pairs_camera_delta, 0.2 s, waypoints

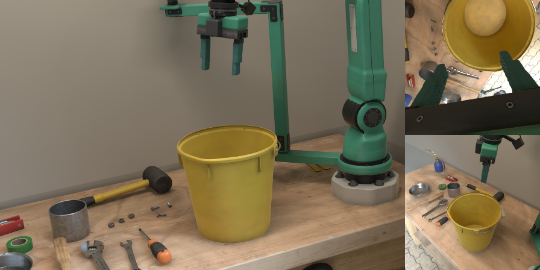R 42 -158 1577, -4 96 28, 82 19 -54, 74. Camera 748, -9 -94 -32

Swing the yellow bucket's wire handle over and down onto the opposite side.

position x=+17 y=+16 z=+28 rotation rx=+1.1 ry=-24.5 rz=-1.4 grip=-15
